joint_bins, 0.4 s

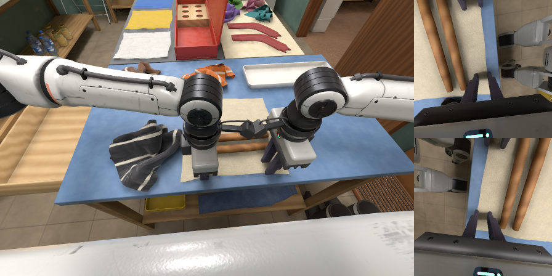R joints 77 55 -86 131 80 -90 -14, 329 -195 813, 0 0 -100, 100 1 0, 26. L joints 88 11 -97 110 85 -84 10, 329 -14 813, 0 0 -100, -100 -1 0, 26. Torso joints 295. Base. Head -5 56. Camera 140 -6 1252, 56 -5 -83, -9 -100 0

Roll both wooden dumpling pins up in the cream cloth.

128 128 128 128 127 128 128 45 128 128 128 128 128 128 128 45 128 128 128 128 128 128
